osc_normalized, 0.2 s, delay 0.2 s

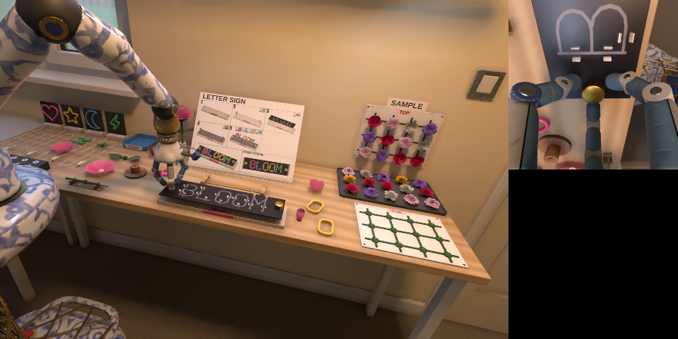R 356 -322 55, 0 0 -100, -86 51 0, 33, tips 0 -24 146, 22 12 147, -21 12 146. Base. Camera -346 -711 550, 86 15 -48, 21 -97 8

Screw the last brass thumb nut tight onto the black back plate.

[0.000, 0.000, 0.000, 0.000, 0.000, 0.000, 0.75, 0.000, 0.026, 0.000, -0.017, -0.009, 0.000, 0.017, -0.009, 0.001, 0.000, 0.000, 0.000]
